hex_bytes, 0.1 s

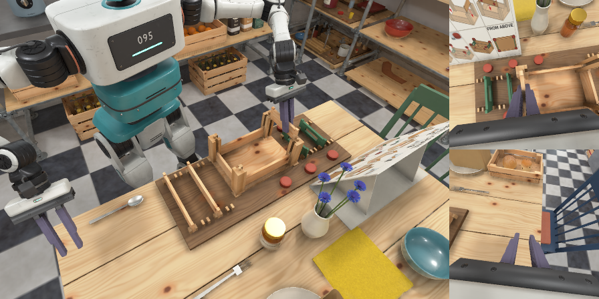R -385 676 237, 31 82 -49, -85 0 -53, 27. L 227 647 641, 18 94 -30, -85 0 -52, 8. Base. Camera 801, 1 77 64, 100 -1 0

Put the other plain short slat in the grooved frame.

800800800800800800C987BF7FC8BA800800800FF8800800800
